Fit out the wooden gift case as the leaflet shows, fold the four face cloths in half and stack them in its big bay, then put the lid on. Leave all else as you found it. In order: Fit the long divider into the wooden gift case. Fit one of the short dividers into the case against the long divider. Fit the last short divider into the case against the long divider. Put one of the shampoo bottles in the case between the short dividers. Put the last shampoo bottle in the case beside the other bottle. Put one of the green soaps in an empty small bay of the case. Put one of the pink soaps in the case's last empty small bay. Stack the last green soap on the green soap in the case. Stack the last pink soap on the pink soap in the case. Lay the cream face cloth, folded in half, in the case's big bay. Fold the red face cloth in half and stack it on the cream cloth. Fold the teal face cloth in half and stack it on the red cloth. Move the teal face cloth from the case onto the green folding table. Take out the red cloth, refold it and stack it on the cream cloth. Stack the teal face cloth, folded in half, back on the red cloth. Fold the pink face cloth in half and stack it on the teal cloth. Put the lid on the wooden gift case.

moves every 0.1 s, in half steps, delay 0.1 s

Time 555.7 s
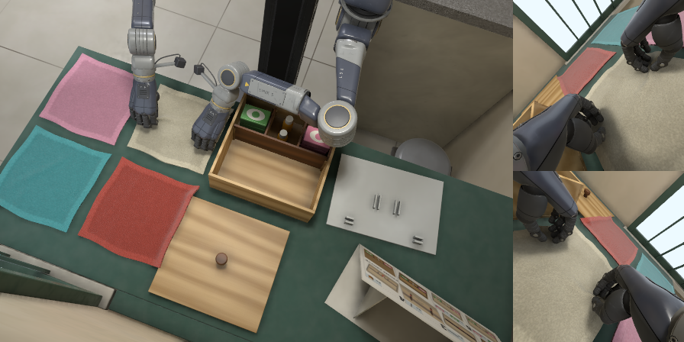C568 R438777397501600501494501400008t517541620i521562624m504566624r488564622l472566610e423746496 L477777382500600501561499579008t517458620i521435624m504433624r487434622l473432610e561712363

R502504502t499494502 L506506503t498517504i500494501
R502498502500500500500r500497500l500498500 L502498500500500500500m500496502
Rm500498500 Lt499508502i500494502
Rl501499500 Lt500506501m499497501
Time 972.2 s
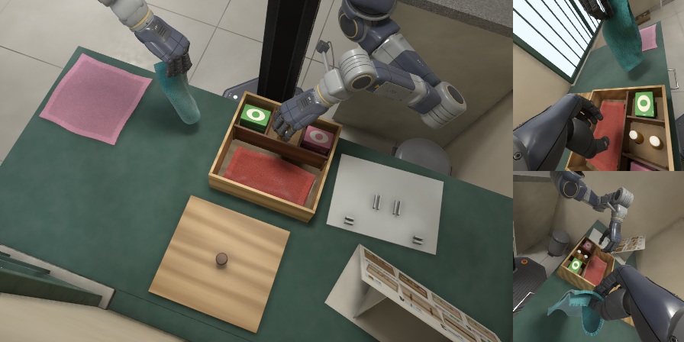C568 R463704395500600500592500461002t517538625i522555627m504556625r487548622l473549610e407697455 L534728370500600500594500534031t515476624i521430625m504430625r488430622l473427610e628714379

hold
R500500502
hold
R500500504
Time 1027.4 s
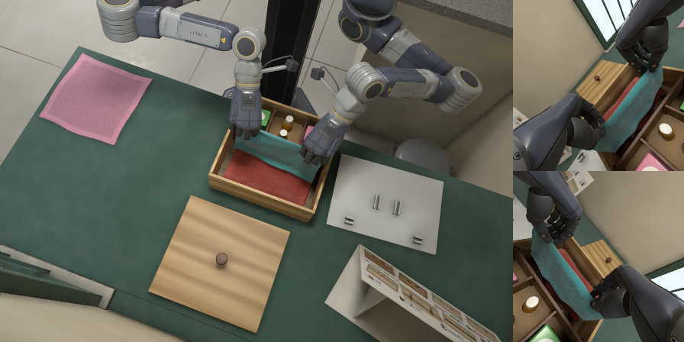C568 R510736370500600500501500400000t516538625i524553627m504551627r487547622l473549610e433686413 L549736356500600500563501577000t517456622i521440626m504444625r488448622l473446610e639711391

R511506531e504492498 L509506531
R507508527 L507508527
R506510523 L508508523
R504508519 L506506519
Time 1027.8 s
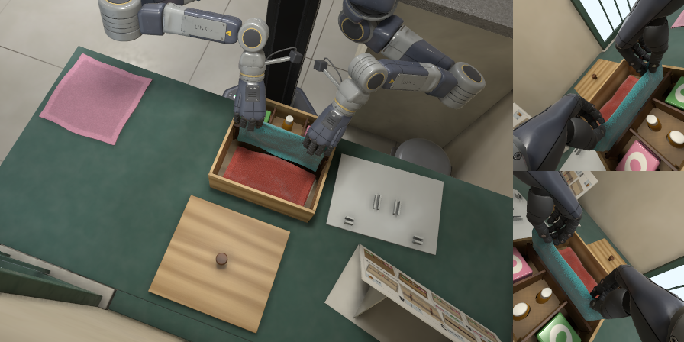C568 R512738376500600499501499400000t516538625i524553627m504551627r487547622l473549610e434685413 L551738362499600500563501577000t517456622i521440626m504444625r488448622l473446610e642713395

R504506517 L502506516
L501504510
R500500504
hold
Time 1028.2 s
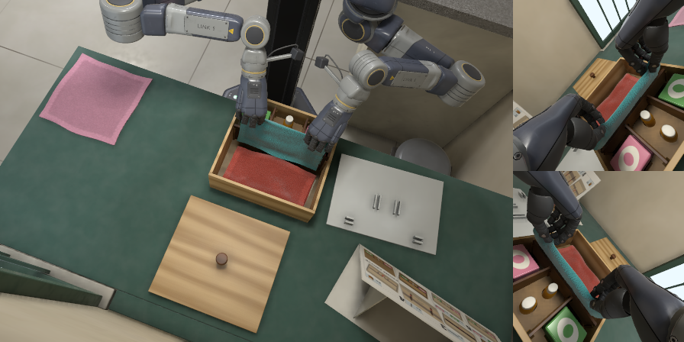C568 R513739378500600500501500400000t516538625i524553627m504551627r487547622l473549610e434686412 L552739365499600500563501577000t517456622i521440626m504444625r488448622l473446610e642714396

hold
hold
hold
hold
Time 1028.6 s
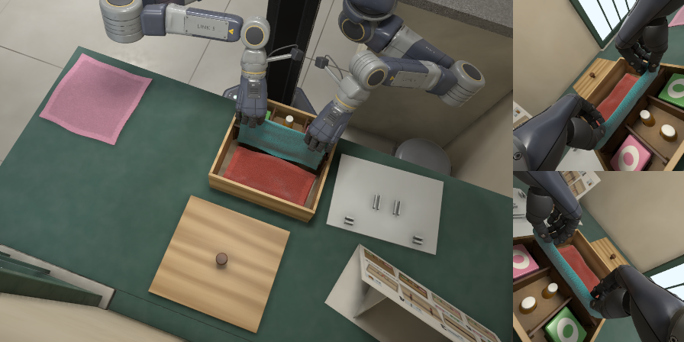C568 R513739378500600500501500400000t516538625i524553627m504551627r487547622l473549610e434686412 L552739365499600500563500577000t517456622i521440626m504444625r488448622l473446610e642714396

hold
hold
hold
hold
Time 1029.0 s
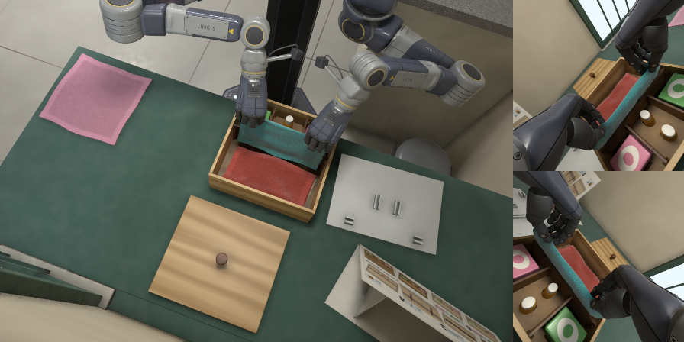C568 R513739378500600500501500400000t516538625i524553627m504551627r487547622l473549610e434686412 L552739365499600500563500577000t517456622i521440626m504444625r488448622l473446610e642714396

hold
R498504500 L498502498
R496508496 L497508494500500498500
R493512489 L493512489
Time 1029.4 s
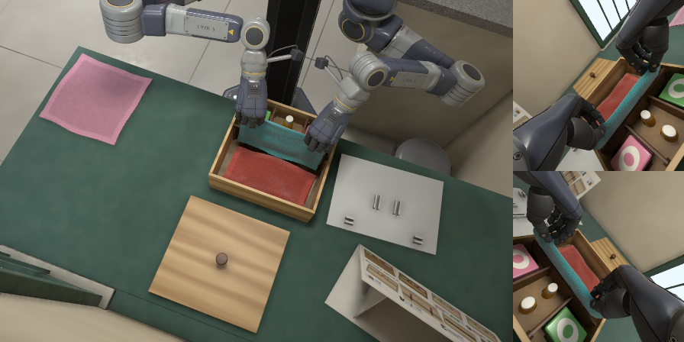C568 R513740377500600500501500400000t516538625i524553627m504551627r487547622l473549610e434686412 L552740364500600500563500577000t517456622i521440626m504444625r488448622l473446610e642714395

R492516485 L494514485
R492518485 L494516483
R492516483 L492518483
R492516483 L492516483498500500500
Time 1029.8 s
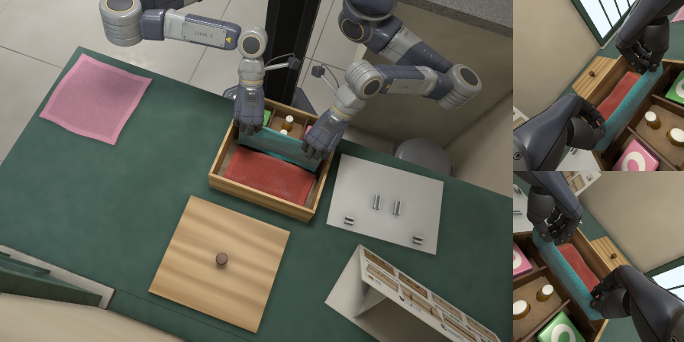C568 R511744373500600500501500400000t516538625i524553627m504551627r487547622l473549610e433689412 L550744360500600500563500577000t517456622i521440626m504444625r488448622l473446610e640716394

R492516483498500500500 L492516483496500502500
R492516481496500500500e498504502 L492516481
R492516481496500502500 L492516481496500502500
R492516481494500501500 L494516483494500501500
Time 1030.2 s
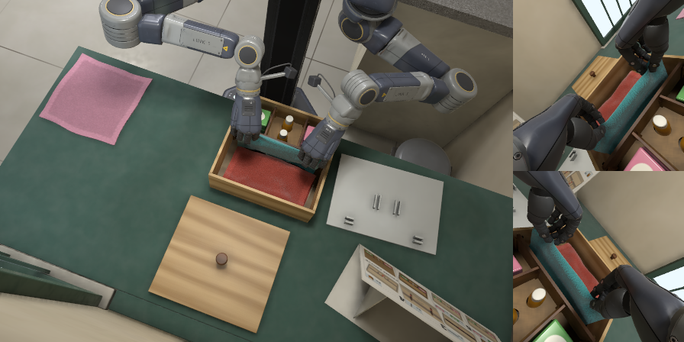C568 R510747369499600498501498400000t516538625i524553627m504551627r487547622l473549610e432691413 L549747355499600498563502577000t517456622i521440626m504444625r488448622l473446610e639719393

R492516483494500501500 L492514483494500501500
R492516483494500501500 L492516483494500501500e500508500
R492516483492500503500 L492516483492500503500
R494518483492500503500 L494516483492500503500
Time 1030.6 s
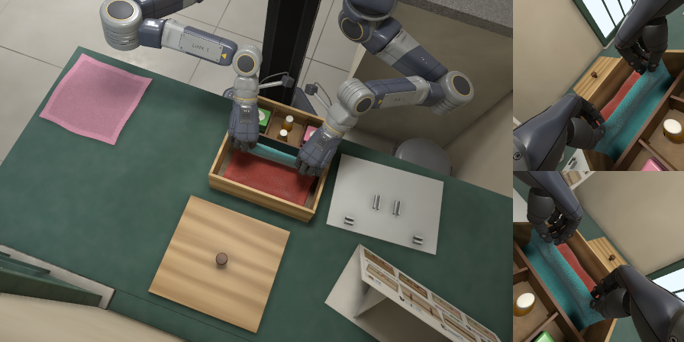C568 R508751364497600493501493400000t516538625i524553627m504551627r487547622l473549610e432693412 L547751351498600493563507577000t517456622i521440626m504444625r488448622l473446610e639721393

R494518485492500503500 L494518483492500503500
R492518485492500503500 L494518483492500503500
R492518485492500503500 L494518483492500503500
R494518483492500501500 L494516483490500503500
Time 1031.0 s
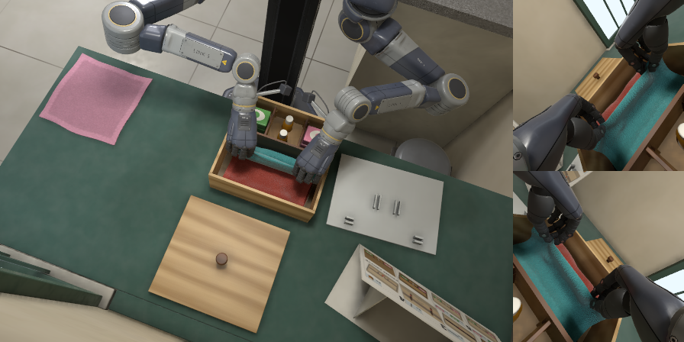C568 R507755360495599487502487401000t516538625i524553627m504551627r487547622l473549610e433696412 L545755346496599487563513576000t517456622i521440626m504444625r488448622l473446610e638726395

R494518483490500503500 L494518483490500503500
R492518485490500503500e502508498 L494518485490500503500
R494520485490500503500e504510496 L494520485489500505500
R494518485488500503500e504514496 L494518485489500505500
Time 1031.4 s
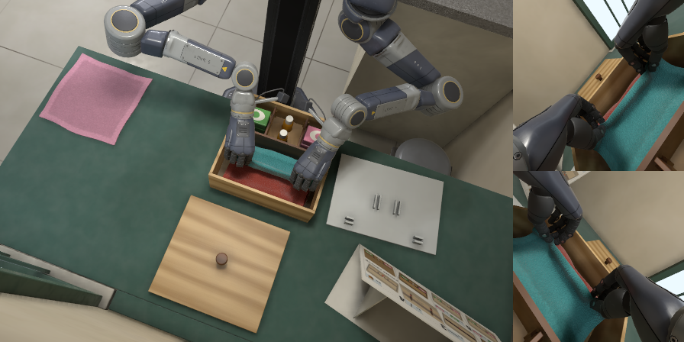C568 R505760355493598480502480402000t516538625i524553627m504551627r487547622l473549610e433698411 L544760342493598480563520575000t517456622i521440626m504444625r488448622l473446610e637731397

R494518485487500505500 L494518485490500503500
R493518487487500505500 L494518485488500503500
R493516487487500505500 L493516487485500504500
R493508487485500504500 L495510489485500506500
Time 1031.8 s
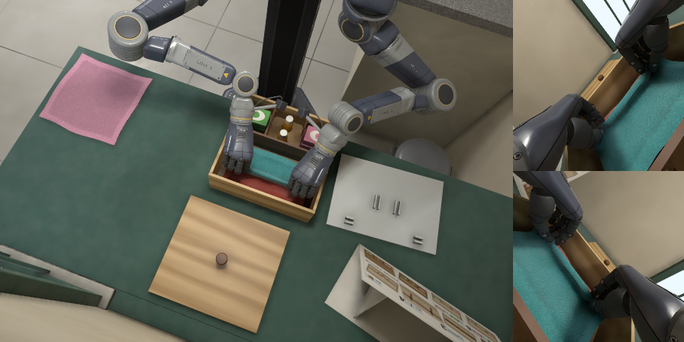C568 R504764352490595471503471404000t516538625i524553627m504552627r487547622l473549610e434702410 L542764338490595471562528573000t517456621i521440626m504444625r488448622l473446610e636737400

R495504489483500504500 L495502489483500506500e497522524
R497498494483500504500 L495498491483500504500
R496496496487500505500 L496496496487500505500
R498496498494500503500 L498496498
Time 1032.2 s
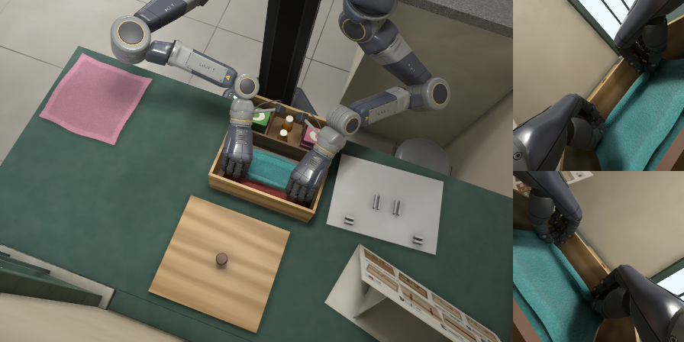C568 R503764349487591461504461408000t516538625i524553627m504552628r487547622l473549610e435704410 L542764335487591461561539569000t517456621i521440626m503444625r488448622l473446610e635742405

hold
L500498502
hold
Rt502527489
Rt501520492i496489495m501494495r500503500l499503500 L500498502498500500500t500491497i499512496m501504498r500498500l499498500
R498498504t500510497i497495498m500498497r500505500l499505500 L500500502498498500500t498503501i500504498m501498500r500493500l500495500
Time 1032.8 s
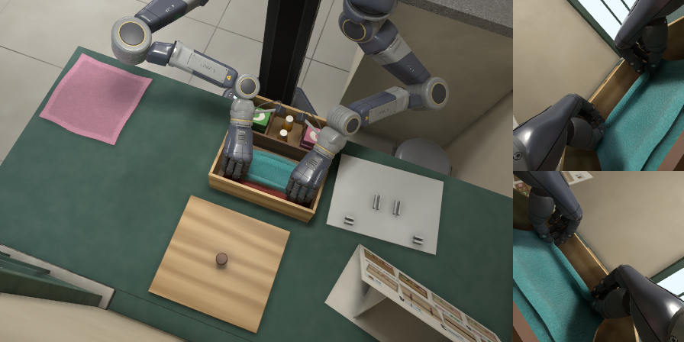C568 R503764349486591460504460408000t516539625i523554627m504552627r487547622l473549610e435704409 L542763335486591460561540569000t517456621i521440626m504444625r488448622l473446610e635742405

R499498506502502498500t499494499i498508499m500510498r500514500l498515501 L501500506500498500500t498512502i500498499m500494500r500492499l499490500
R501498508t500499499i499500498m500502498r500506500l501505499 L501498510502500498500t498513503i500499499m500495500r500492500l501494499
R503498510504500498500t500491499i499508498m501510498r501508499l501512500 L503496512504500498500t498518502i500492500m500491500r500491500l500490500
R505498513t500495500i500504499m500503500r500503500l501503499 L501496512504500498500t499508501i500496500m500496500r500494500l500494500
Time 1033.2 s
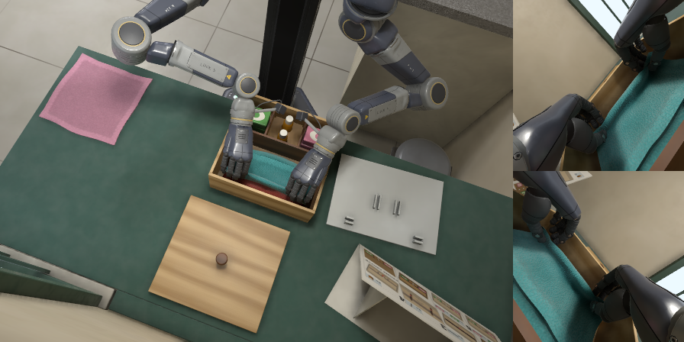C568 R503763350487592462503462407008t515536624i521558625m504558625r487557622l472559609e435704409 L542763337487591461561538570017t515469624i521438625m504437625r488438622l473437609e636742405

R505496511504500498500t500488500i500512499m500511500r500509500l501508500 L501496512504500498500t500509500i500491500m500492500r500491500l500490500
R505496511504500498500t500495500i500504500m500504500l500505500e500492498 L501496512504500498500t500502500i500497500m500497500r500496500l500496500
R503496510506500499500t500489500i500510500m500511500r500513500l500512500e500488500 L501494510506500499500t500508500i500491500m500491500r500491500l500491500e501498494
R503494510508500497500t500496500i500503501m500504500r500506500l500506500 L501494510508500497500t500503500i500497500m500497500r500497500l500497500e504480482
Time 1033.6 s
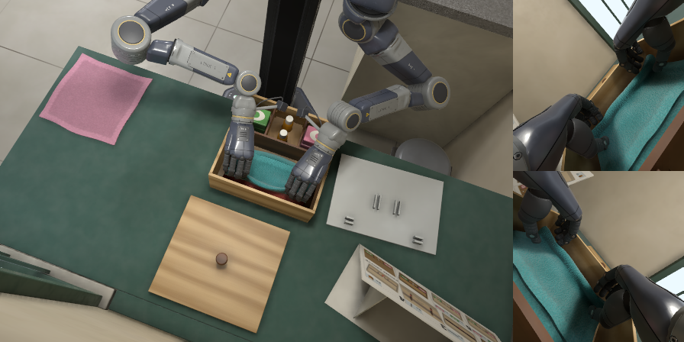C568 R504763352488593465503466406027t515526624i521568625m504568625r487567622l473569610e435702409 L543763339488593465561535571032t515477624i521430625m504430625r488429622l473428609e636741405

R503492508508500497500t500490500i500510500m500511500r500511500l500511500 L501494510508500497500t500508500i500492500m500492500r500492500l500492500
R503494508508500497500i500507500l500508500 L499494510508500497500
R501494506506500497500i500506500 L499492508506500497500
R500494504504500498500 L500494504504500498500
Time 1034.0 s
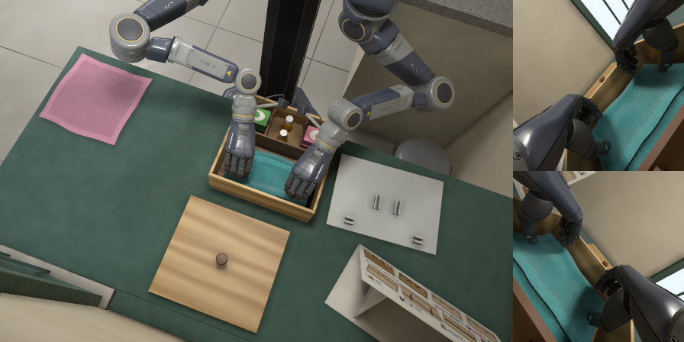C568 R505762353490595471502471404046t515517624i521578625m504578625r487578622l473580610e435701410 L543762340490595471562529573047t515484624i521422625m504422625r487422622l473420609e637737401

hold
L500498502
hold
hold
R500486502504500498500t500499500r500501500 L498484504504500498500i500499500m500499500r500499500l500499500
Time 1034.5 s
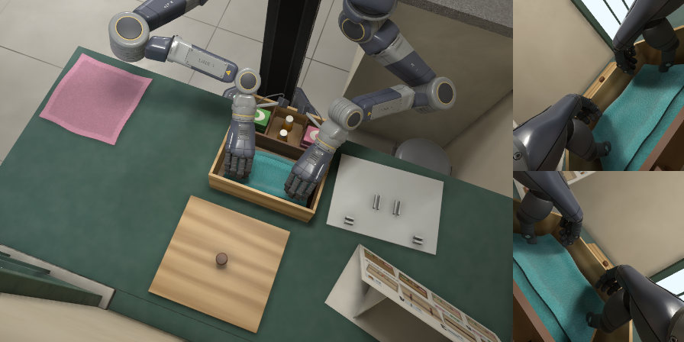C568 R505761353490595472502472404047t515516624i521578625m504578625r487578622l473581609e434701410 L543762340490595471562528574047t515484624i521422625m504422625r487422622l473420609e637736401

R502472502508500497500t500498500i500501500m500501500l500501500 L498470504508500497500t500501500
R500460502511500495500e493470507 L498460502511502495500
R500454502513498495500r500501500e493464509 L498456500513502495500r500499500
R498452498515498496500 L498452498515500496500
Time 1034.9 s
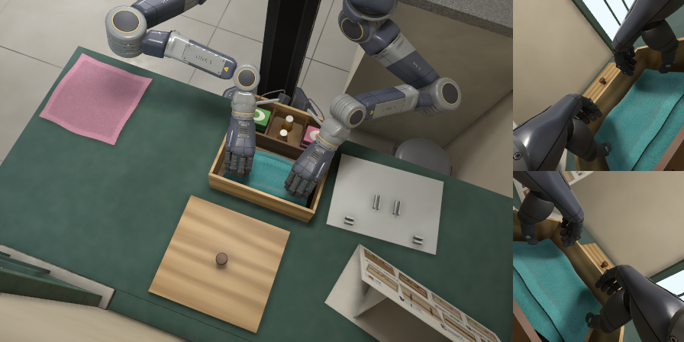C568 R506754354493598480502480402050t515514624i521579625m504579625r487579622l473582610e433695411 L543754341493598479563521575049t515485624i521421625m504421625r487421622l473419609e636728393

R496452496515500494500 L496450496517498494500
R494452495515500494500 L492452497517500494500
R490454497515500496500 L488454497515500494500e480448460
R486456500513500495500 L484456498513500495500e478450463
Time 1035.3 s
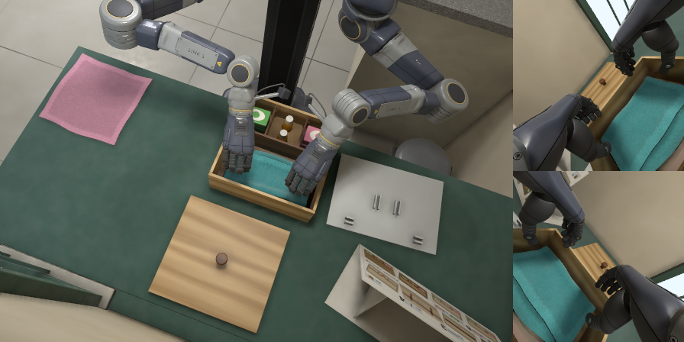C568 R505744353497600491501491400050t515514624i521579625m504579625r487580622l473582610e432690413 L541744340497600491563509577049t515485624i521421625m504421625r487420622l473419609e633717385

R482458500513500495500 L482458500510500497500
R482464500510500497500 L484464500508500497500
R486474500506500499500e493488509 L486472500506500497500
R492486501502500498500e497490506 L492484501504500498500
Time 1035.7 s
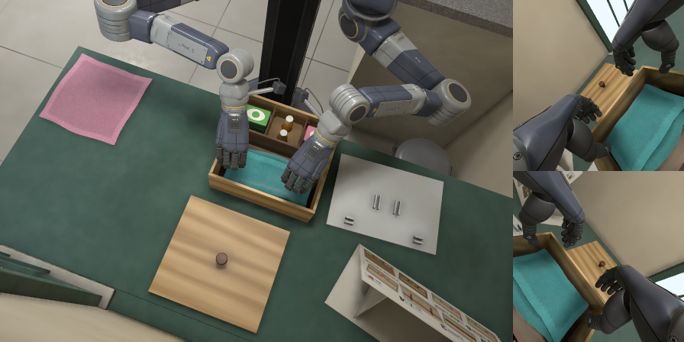C568 R501737353499600498501498400050t515514624i521579625m504579625r487580622l473582610e430687416 L538736340500600498564502577049t515485624i521421625m504421625r487420622l473419609e628710379

hold
hold
hold
R485500510 L485500508
R470500517 L468500517
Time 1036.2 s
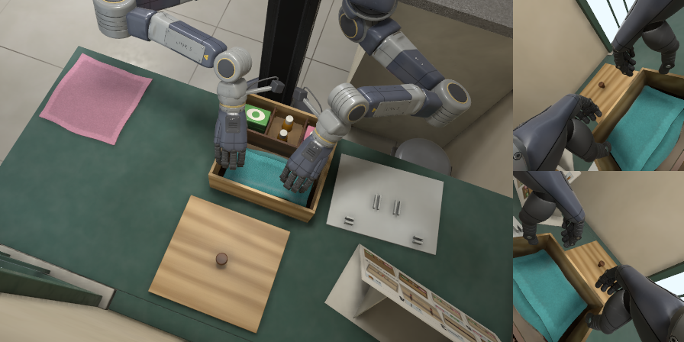C568 R501736353500600499501499400050t515514624i521579625m504579625r487580622l473582610e429686417 L538736340500600499563501577049t514485624i521421625m504421625r487420622l473419609e627709378

R455498525 L453498523
R444498530500502500500e461500546 L445498528i500499500m500499500l500499500
R434498535e456502558 L434498533500502500500
R428498536e452506567 L426498536
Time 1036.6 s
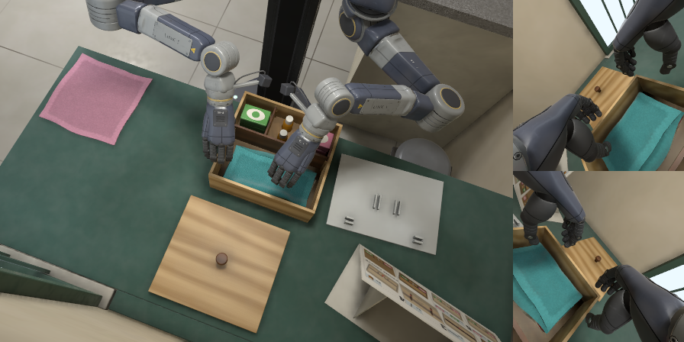C568 R490736358500600498501498400050t515514624i521579625m504579625r487580622l473582610e420687427 L527736345500600499564501577049t515485624i521421625m504421625r487420622l473418609e618707371

R423500540500502500500e454510575 L421500538498502500500
R419500542i500501500m500501500r500501500l500501500e457512582 L419500540t501501500r500499500
R419498542e460516588 L419498540
R419498542500502500500e468516589 L419498540500502502500t500501500
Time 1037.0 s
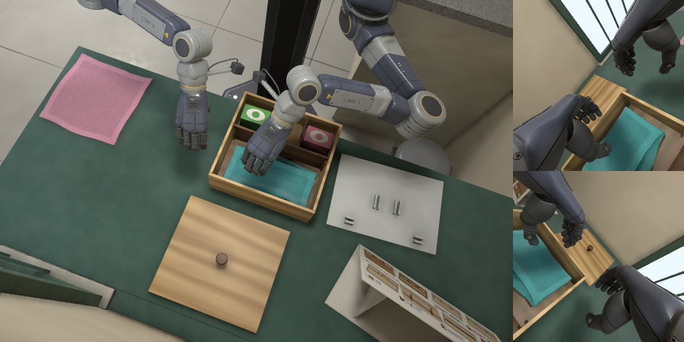C568 R473736366500600498500498400050t515514624i521579625m504580625r487580622l472582610e410690445 L510736353500600498565501576050t515486624i521420625m504420625r487420621l473418609e601703364

R419500542e476518588 L419500542
R421500542t500499500 L419498540t500501500l500499500
R421502542502502502500 L419502540e412486492
R421504542 L421506542498502500500e414486499
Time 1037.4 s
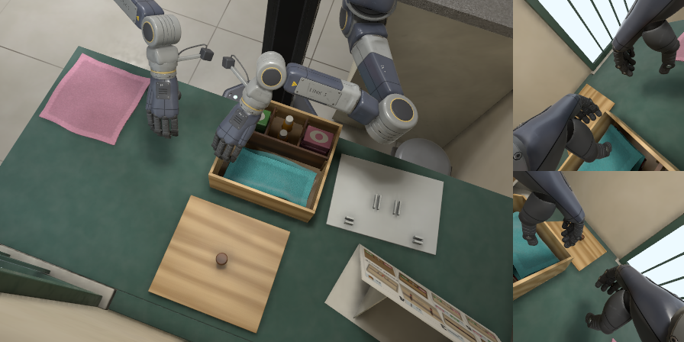C568 R455736375500600498499498400051t515514624i521580625m504580625r487580622l472583610e406694466 L492736361500600499565501576051t515486624i521420625m504420625r487419621l473417609e582700361

R423508544 L423508544e411496504
R425510546 L425510544e417498509
R425514546 L425514544500500502500e416502515
R427516546 L427516544e419504519
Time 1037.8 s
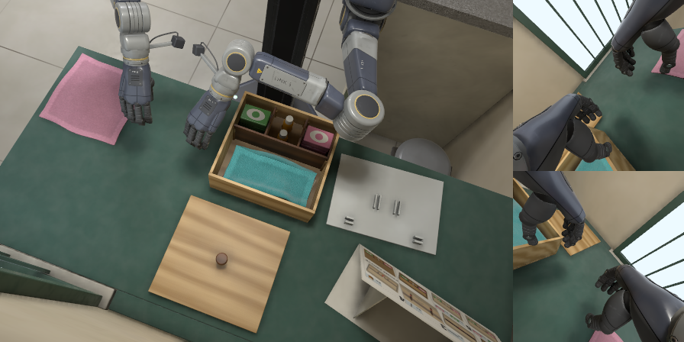C568 R438738385499600499498499400052t515513624i521580625m504580625r487580622l472583610e407701484 L474739370500600498566501575051t515487624i521420625m504420625r487419621l473417609e562699363

R427516546500502500500 L427516546e419504525
R427518546 L427518546e418506531
R427516546 L427516546e424508534
R427516546 L427516546e427508538
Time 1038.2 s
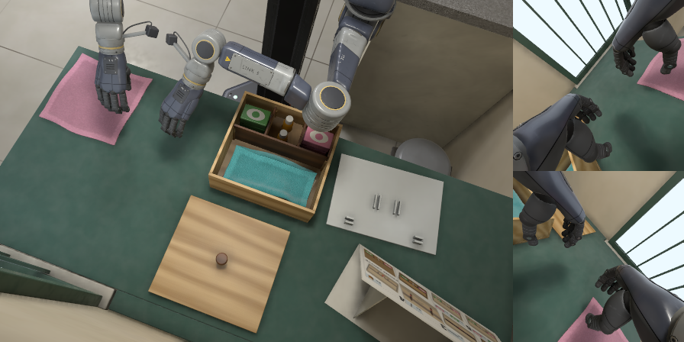C568 R421742394500600498497498400052t515513624i521580625m504580625r487580622l472583610e411707499 L457743380500600498566502575051t515487624i521420625m504420625r487419621l473417609e545700370

R427518546 L427518546500502502500e425506546
R427518546 L427518546e428506551
R427518544 L427518544e432506555
R431522543 L431522543
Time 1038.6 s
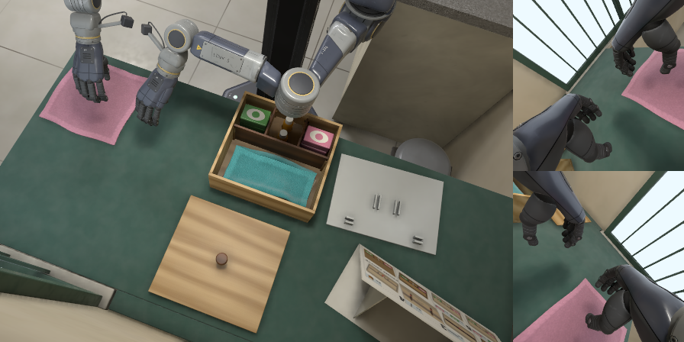C568 R404746404500600498497498400052t515513624i521580625m504580625r487580622l472583610e416713507 L440747390500600498567501575051t515487624i521420625m504420625r487419621l473417609e529701380

R435530541 L435528541
R437534539e511522509 L440534538
R444538536e509520507 L444538534
R448538533e508522503 L448540531
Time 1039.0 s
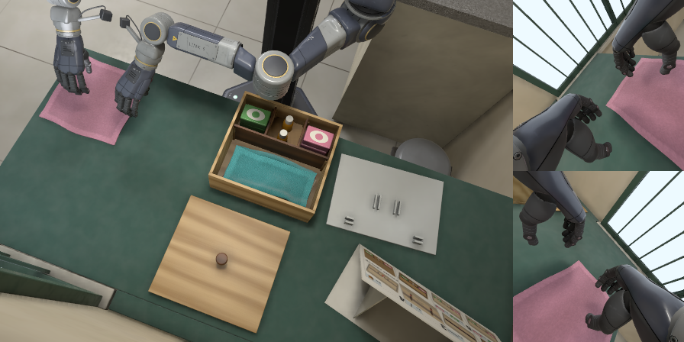C568 R390754413500600499497499400052t515513624i521580625m504580625r487580622l472583610e419718510 L426754398500600498567501575051t515487624i521420625m504420625r487419621l473417609e518705394

R455538529e506524499 L453538529
R457534526e502516496 L457534528
R463530524 L463530524
R470526521 L470528521
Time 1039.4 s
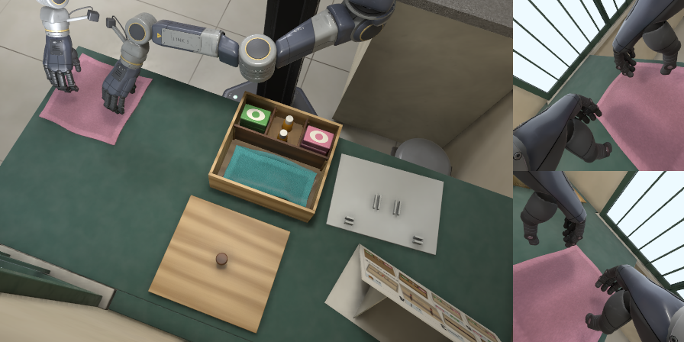C568 R379762419500600499497499400052t515513624i521580625m504580625r487580622l472583610e420722509 L415762404500600498567501575051t515487624i521420625m504420625r487419621l473417609e510708409

R474520517 L476522516
R481514512 L481516512
R491508507 L491508507
hold
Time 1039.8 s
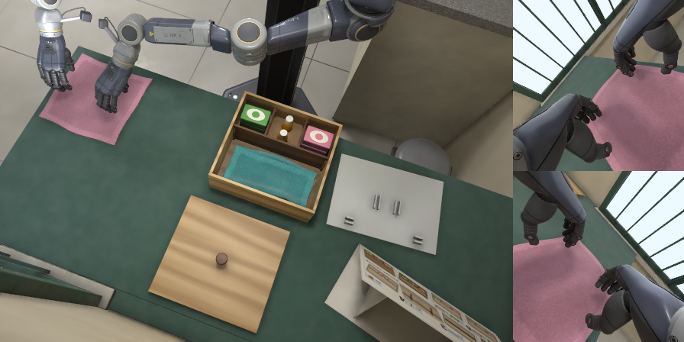C568 R374767422500600499497499400052t515513624i521580625m504580625r487580622l472583610e420724509 L409767407500600498567502575051t515487624i521420625m504420625r487419621l473417609e507710420

R502498500 L504498500
hold
hold
hold
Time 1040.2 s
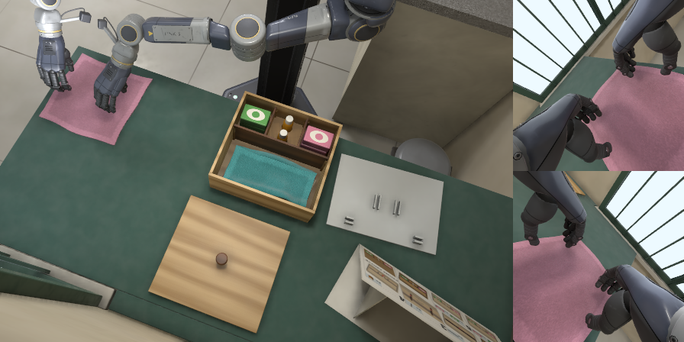C568 R373767422499600499497499400052t515513624i521580625m504580625r487580622l472583610e420724508 L409767408499600498567502575051t515487624i521420625m504420625r487419621l473417609e507710420

hold
R504496500
R506496501
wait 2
R502504500 L502506500
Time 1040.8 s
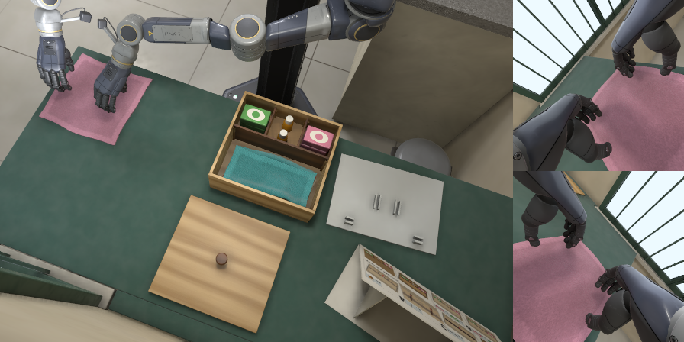C568 R374766422499600499497499400052t515513624i521580625m504580625r487580622l472583610e420724509 L409767407499600498567502575051t515487624i521420625m504420625r487419621l473417609e507710420

R502510498 L500512498
R500516496 L504516498
R501518494 L506516497
R501520494 L507516495
